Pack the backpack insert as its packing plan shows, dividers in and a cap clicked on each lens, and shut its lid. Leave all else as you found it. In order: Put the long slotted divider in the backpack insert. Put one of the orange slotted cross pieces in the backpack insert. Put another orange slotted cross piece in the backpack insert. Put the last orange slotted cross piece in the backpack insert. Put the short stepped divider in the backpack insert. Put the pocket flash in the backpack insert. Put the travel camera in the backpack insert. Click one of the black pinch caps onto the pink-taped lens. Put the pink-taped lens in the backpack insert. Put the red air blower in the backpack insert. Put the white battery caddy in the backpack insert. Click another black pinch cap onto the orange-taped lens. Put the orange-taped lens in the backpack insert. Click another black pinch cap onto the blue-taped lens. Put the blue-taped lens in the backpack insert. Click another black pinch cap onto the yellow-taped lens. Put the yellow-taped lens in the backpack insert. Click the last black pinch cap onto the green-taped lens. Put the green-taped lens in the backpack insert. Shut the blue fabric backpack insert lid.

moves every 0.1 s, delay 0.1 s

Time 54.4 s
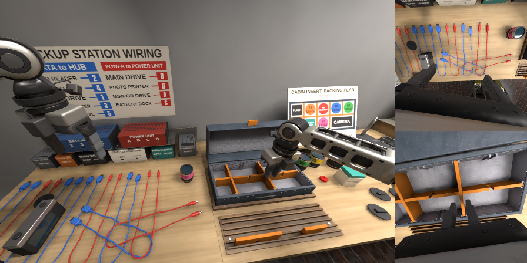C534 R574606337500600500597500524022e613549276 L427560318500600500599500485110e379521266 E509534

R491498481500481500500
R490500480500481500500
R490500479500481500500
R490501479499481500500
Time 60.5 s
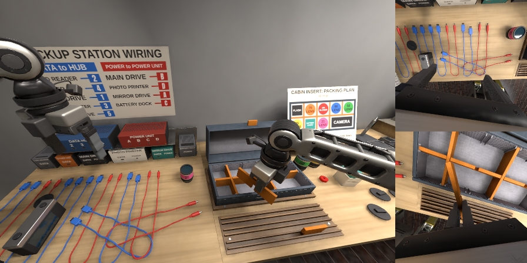C534 R555599320500600500581500558007e613548277 L427560318500600500599500485110e379521266 E509534

R502500520501518500500e493497508
R502500520501518500500
R502500520500518500500
R502501517500516500500
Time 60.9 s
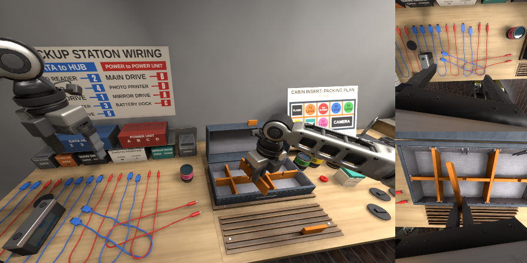C534 R555600329500600500594500534007e609548281 L427560318500600500599500485110e379521266 E509534

R501503513500514500500
R501508509501509500500
R501511506501504500500
R500508503
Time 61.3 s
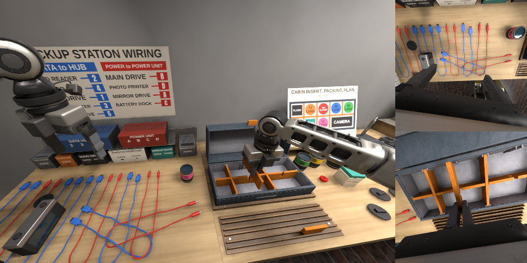C534 R556601335500600500599500514007e606549283 L427560318500600500599500485110e379521266 E509534

hold
hold
hold
hold
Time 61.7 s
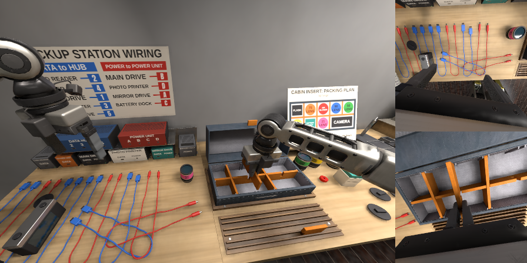C534 R556603336500600500599500513007e606550283 L427560318500600500599500485110e379521266 E509534

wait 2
R501501500
R501504501
R500506501
R499506500
R500505500
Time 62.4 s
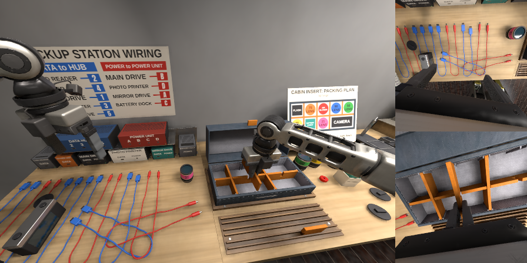C534 R556605336500600500599500513007e606551283 L427560318500600500599500485110e379521266 E509534

R500505500
R500506500
R500506500
R500505500
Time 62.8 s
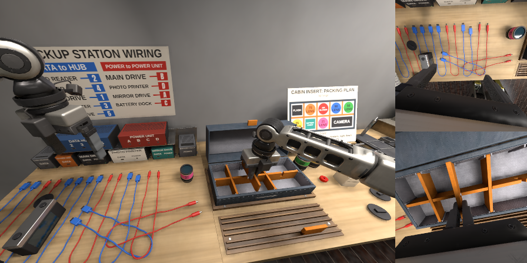C534 R556608336500600500599500513007e605552283 L427560318500600500599500485110e379521266 E509534

R500505500
R500506500
R500506500
R500505500
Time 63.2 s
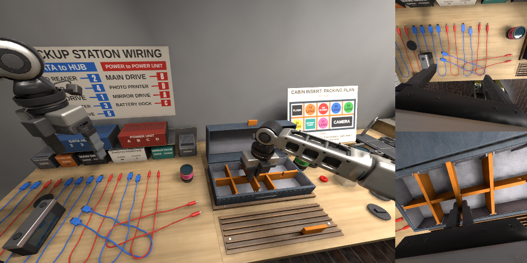C534 R556610336500600500599500513007e605552283 L427560318500600500599500485110e379521266 E509534

R500505500
R500506500
R500506500
R500506500
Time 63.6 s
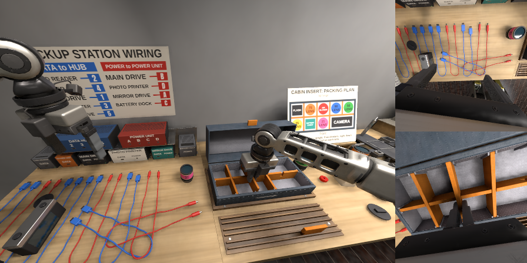C534 R556613336500600500599500513007e605554282 L427560318500600500599500485110e379521266 E509534

R500505500
R500505500
R500506500
R500506500
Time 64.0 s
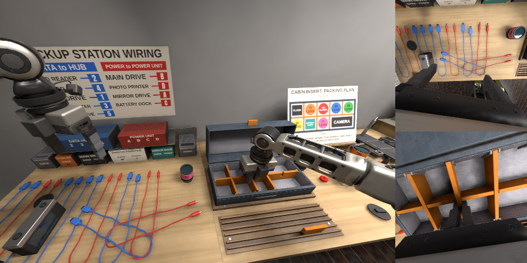C534 R556615336500600500599500513007e605555282 L427560318500600500599500485110e379521266 E509534

R500505500
R500505500
R500506500
R500505500
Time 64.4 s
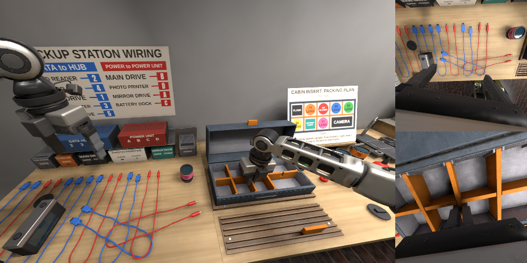C534 R556617336500600500599500513007e604556282 L427560318500600500599500485110e379521267 E509534

R500505500500500500500
R500500500
hold
hold
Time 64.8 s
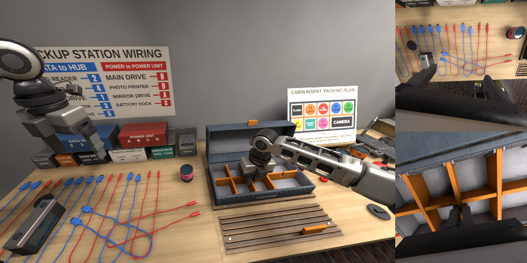C534 R556617336500600500599500513007e604556282 L427560317500600500599500485110e379521266 E509534

hold
hold
hold
R500501500500500500515
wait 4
R500500500
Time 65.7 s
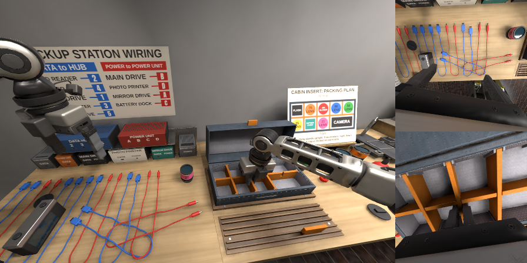C534 R556617336500600500599500513022e604556282 L427560318500600500599500485110e379521266 E509534

hold
hold
R500489500
R500478500500501500500
R501472499500506500500
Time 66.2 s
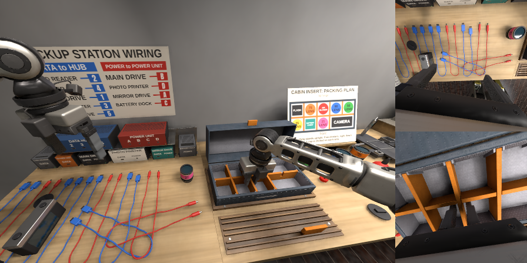C534 R556614336500600500599500513022e605554282 L427560318500600500599500485110e379521266 E509534

R502473498500511500500
R505480495500515500500
R508487492500518500500
R511493487499519500500
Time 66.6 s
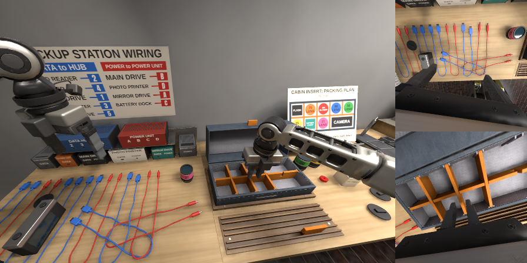C534 R557605335500600500600500498022e607551282 L427560318500600500599500485110e379521266 E509534

R513498484499519500500
R516501483500519500500
R517501482500519500500
R516502481500518500500
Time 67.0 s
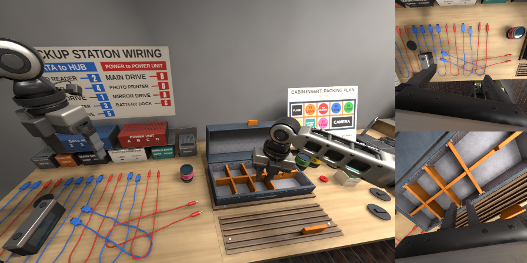C534 R564603327500600500594500465022e614552274 L427560318500600500599500485110e379521266 E509534

R516502481500518500500e516497480
R517502482500519500500e515494481
R517502482499519500500e514497480
R517502482499519500500
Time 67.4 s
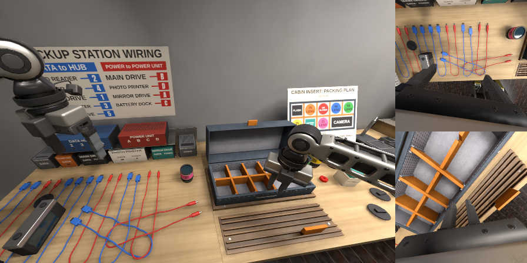C534 R571604319500600500580500440022e621550265 L427560318500600500599500485110e379521266 E509534

R517501481500519500500
R516502481500518500500
R516502482500518500500
R517502482500519500500
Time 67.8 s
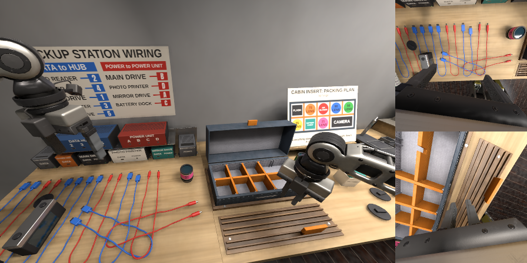C534 R578604312500600500563500422022e625550257 L427560318500600500599500485110e379521266 E509534

R517501481500519500500
R517502481500519500500
R516502482500519500500
R515502483499518500500
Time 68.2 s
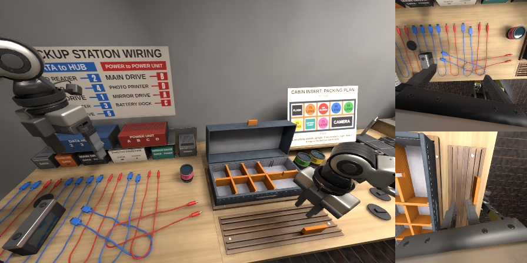C534 R585605304500600501537501407022e630547246 L427560318500600500599500485110e379521266 E509534

R514502484499516500500
R511505488500511500500
R507507493500506500500
R503505497500503500500
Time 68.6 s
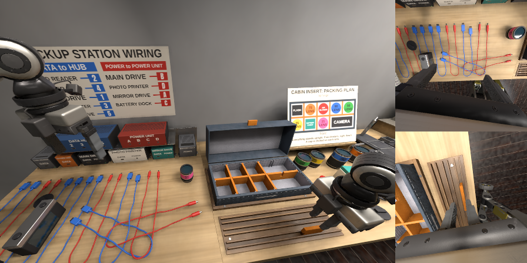C534 R591607297500600500515500401022e632544238 L427560318500600500599500485110e379521267 E509534

hold
hold
hold
hold
R498506499
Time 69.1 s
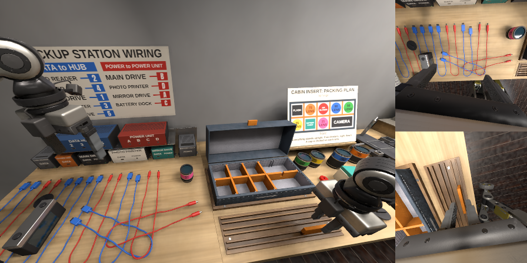C534 R592608296500600500512500401022e632544237 L427560318500600500599500485110e379521266 E509534

R497513498
R498516499
R500517499
R500516500
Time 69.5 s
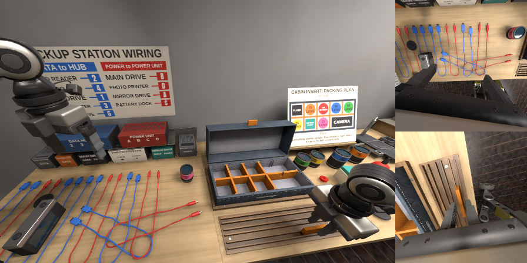C534 R591614296500600500512500401022e632546237 L427560318500600500599500485110e379521266 E509534

R500513500
R500507500
hold
hold
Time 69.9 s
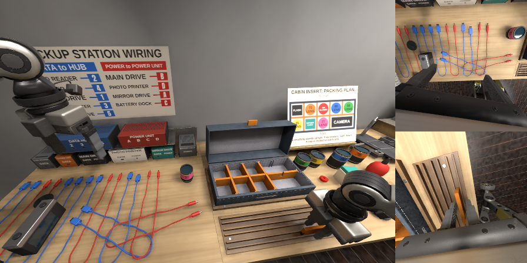C534 R591618296500600500512500401022e631547238 L427560318500600500599500485110e379521266 E509534

R500500500500500500478
hold
hold
hold
hold
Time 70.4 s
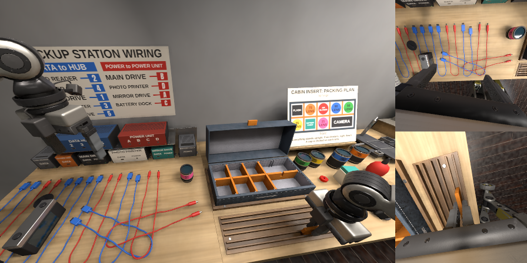C534 R591618296500600500512500401008e631547238 L427560318500600500599500485110e379521266 E509534

hold
R500489500
R500477500
R500467500500499500500
R500463501500496500500
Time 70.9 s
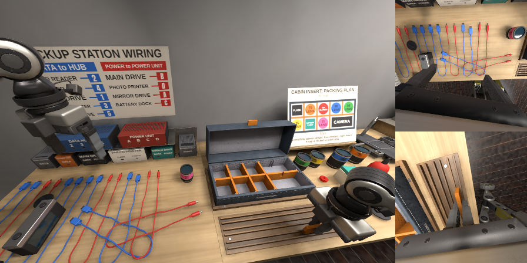C534 R591613296500600501512501401008e632545237 L427560318500600500599500485110e379521266 E509534

R500469505499490500500
R500480509499484500500
R500490516500482500500e498499514
R500496521500482500500
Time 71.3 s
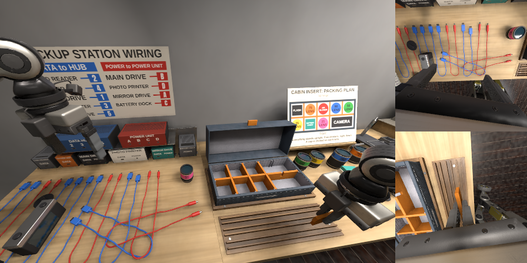C534 R591599299500600500530500405008e632543240 L427560318500600500599500485110e379521266 E509534

R500499524500481500500
R500501525500481500500
R500501526501482500500
R500500526501482500500
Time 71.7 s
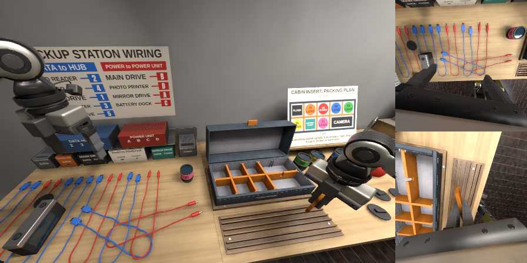C534 R591599309500600500556500417008e629545249 L427560318500600500599500485110e379521266 E509534

R500500526500482500500
R500500525500482500500
R500501525500481500500
R501501525501481499500
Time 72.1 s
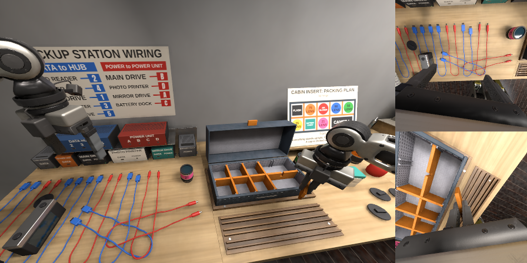C534 R591599320499600499576500435008e625547258 L427560318500600500599500485110e379521266 E509534

R500500526501482499500
R500500526500482500500
R500500525500481500500
R500500525501481500500
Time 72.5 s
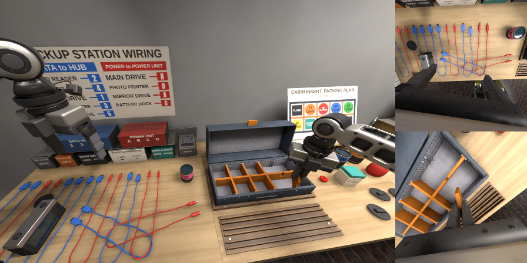C534 R591599330500600499590500456007e621548265 L427560318500600500599500485110e379521266 E509534

R500501525501482500500
R500500526500482500500
R500500526500481500500
R500501525501482500500
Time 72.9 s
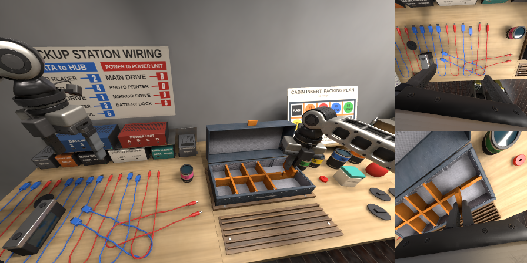C534 R591600343499600499599500487007e613548276 L427560318500600500599500485110e379521266 E509534

R500501521501483500500e486495517
R500503517500485499500e487495514
R500507512500491499500
R500512507501496500500
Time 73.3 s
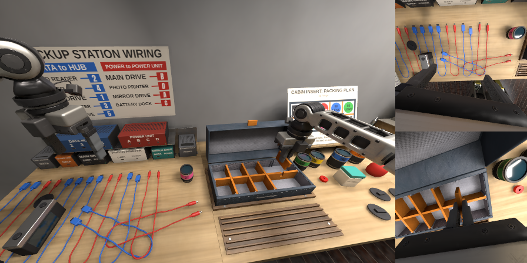C534 R591600351500600499600500509007e609546281 L427560318500600500599500485110e379521266 E509534

R500508503
R500503501500500500500
hold
hold
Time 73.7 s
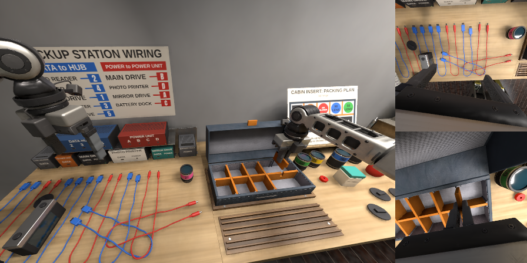C534 R591604353500600500599500513007e607548283 L427560318500600500599500485110e379521266 E509534

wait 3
R500501500
R500503500
R500505500
R500506500
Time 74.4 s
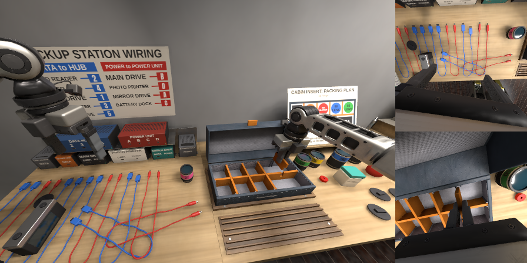C534 R591605353500600500599500512007e607548283 L427560318500600500599500485110e379521266 E509534

R500506500
R500505500
R500505500
R500506500
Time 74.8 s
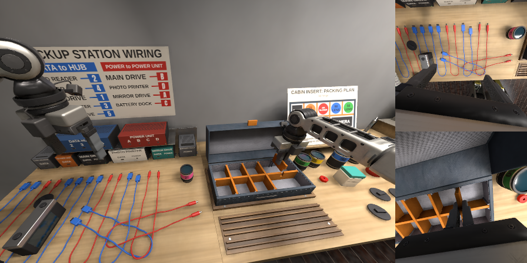C534 R591607353500600500599500513007e606549283 L427560318500600500599500485110e379521266 E509534

R500506500
R500506500
R500505500
R500505500
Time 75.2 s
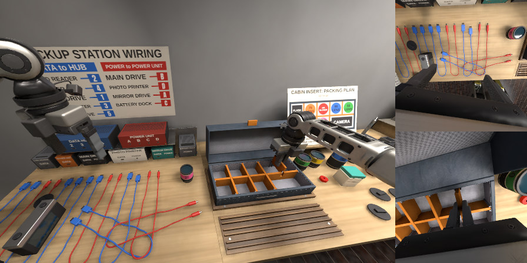C534 R591610353500600500599500513007e606550283 L427560318500600500599500485110e379521266 E509534

R500505500
R500506500
R500506500
R500506500
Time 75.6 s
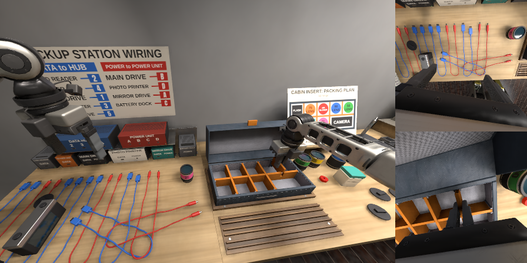C534 R591612353500600500599500512007e606551283 L427560318500600500599500485110e379521266 E509534

R500505500
R500505500
R500506500
R500506500
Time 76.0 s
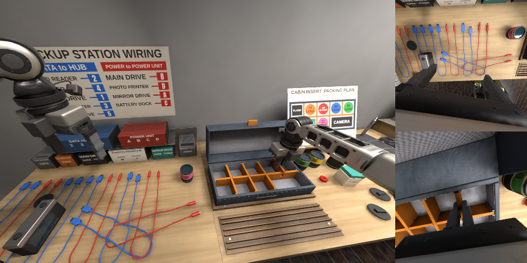C534 R591614353500600500599500512007e605552283 L427560318500600500599500485110e379521266 E509534

R500505500
R500505500
R500506500
R500506500
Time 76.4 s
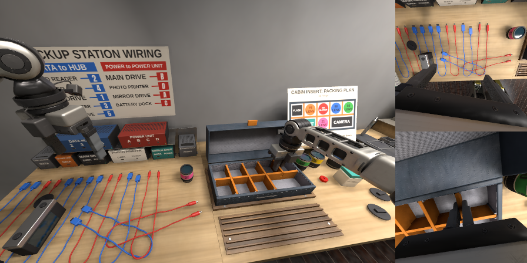C534 R591617353500600500599500512007e605553283 L427560318500600500599500485110e379521266 E509534

R500504500
hold
R500501501
R500501500
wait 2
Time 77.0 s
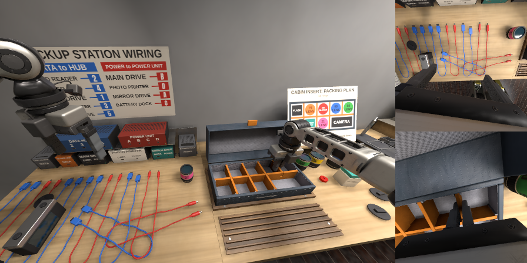C534 R591617353500600500599500513007e604554283 L427560318500600500599500485110e379521267 E509534

hold
hold
R500501500500500500515
hold
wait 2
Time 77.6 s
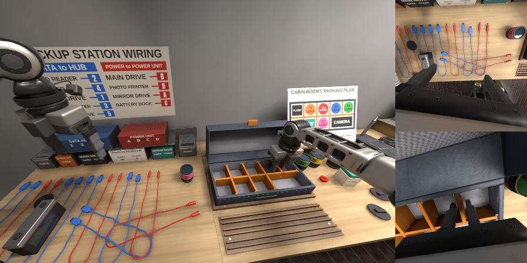C534 R591618353500600500599500513022e604554283 L427560318500600500599500485110e379521266 E509534

R500499499 E503500
E521500
E549500
E574500
E582500
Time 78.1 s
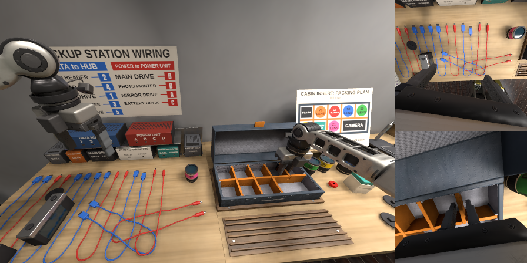C534 R600617346500600500600500505022e608554275 L434560323500600500597500478110e382521276 E513534

E567500
hold
hold
hold
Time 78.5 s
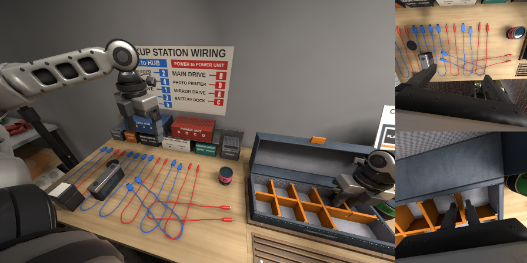C534 R629617312500600500597500475022e616554242 L464560340500600500587500450110e400521310 E530534

hold
hold
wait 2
R500490500 L491504498500499500460
R500479499 L481509496500498500460
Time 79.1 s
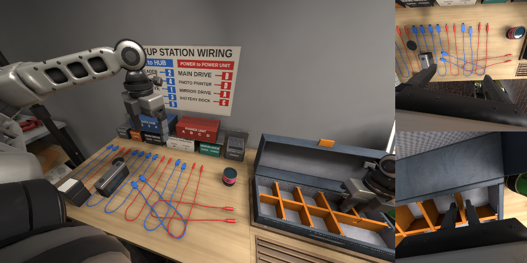C534 R631617309500600500596500473022e616554239 L466560341500600500586500448110e402521312 E531534

R498468493500502500500 L470513493500497500470
R496462484500503500500 L462517491500496500500
R494463472500504500500 L458519490500495500500e480542467
R491467464500505501500 L456520490500495500500e483536462
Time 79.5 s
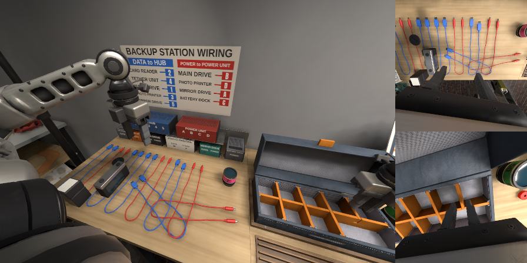C534 R630603305500600500595500470022e621548231 L452567337501600500588499453066e393539300 E531534

R490469460499505501500 L454521490500495501500e483527456
R489469459499505500500 L454521490500495501500e485517454
R489469459500505500500 L453521489500496501500e488508453
R490469459500505501500 L454521490500496501500e489499452
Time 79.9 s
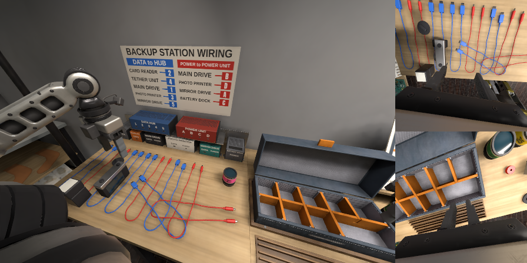C534 R626590289501600500593500464022e625544218 L434575333501600500591499459066e387547286 E531534

R490469458499506501500 L454520490500495501500e491491453
R490469459499506501500 L454520490500495500500e494482457
R489469459499505501500 L454520490500495500500e497484462
R489469459499505501500 L455520490500495501500
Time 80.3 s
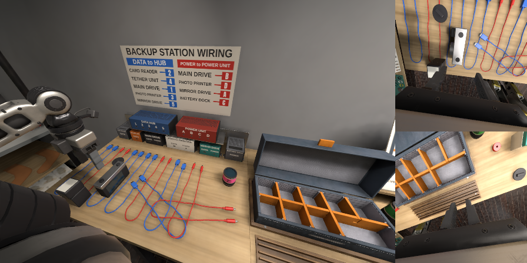C534 R622577271500600500590500456022e627539201 L414584329501600500594499465066e384544265 E531534

R490471462500505501500 L457519490500495501500
R492474466500504501500 L462518492500496501500
R494479473499503500500 L474516494500497500500
R495486482499502500500 L486513497
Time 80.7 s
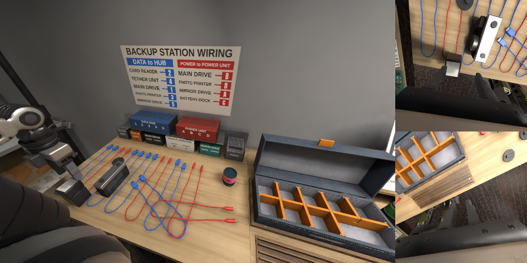C534 R617564255500600501587500450022e624534187 L395592324500600500596500472066e384542254 E531534

R497493492 L494508499
hold
R501500500
hold
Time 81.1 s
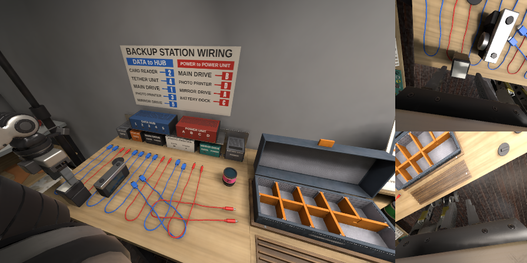C534 R616560250500600500586500448022e623533184 L391596323500600500596500473066e385543252 E531534

hold
hold
L498509499500499500500e501505498
L497517497e502508496
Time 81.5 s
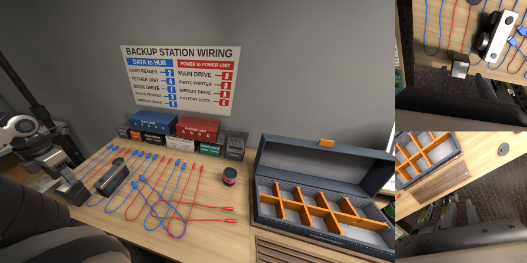C534 R616560250500600500586500449022e623533184 L391596323500600500596500473066e384543252 E531534

L497520498500499500500
L499519499
L500516500
L500512500
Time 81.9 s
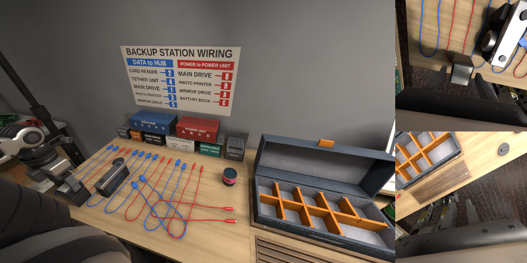C534 R616560250500600500586500449022e623533183 L391605323500600500597500475066e385545251 E531534

L500507500
L500502500
hold
L500500499500500500460
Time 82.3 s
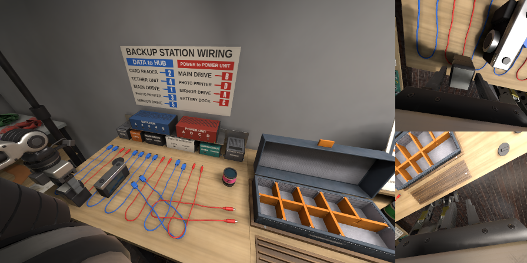C534 R616560250500600500586500449022e623533183 L391608323500600500597500475066e385546251 E531534

L500500499500500500460
L500500500500500500460
L500500500500500500490
L500500500500500500490
L500500500500500500490
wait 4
L500489500
